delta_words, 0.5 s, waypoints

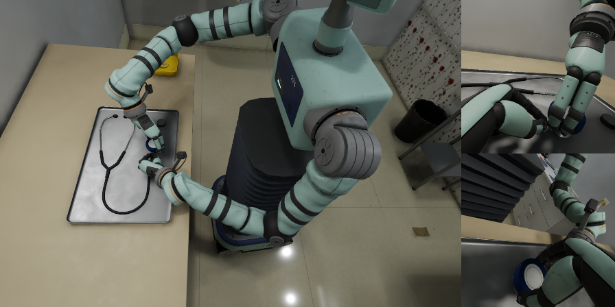R -151 722 486, 0 100 1, 69 1 -73, 45, tips 12 11 105, 17 69 105, 3 69 105. L -152 741 449, -4 54 84, 100 0 5, 0, tips 13 -35 104, 14 -47 106, 5 -38 52. Base. Camera 1561, 11 83 54, 99 -13 0

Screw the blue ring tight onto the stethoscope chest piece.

R right 1 near 1 cw 68 close 14t502514498i501489499m500493499 L right 0 tipaway 0t507459471i511543468m500501501 B500500500
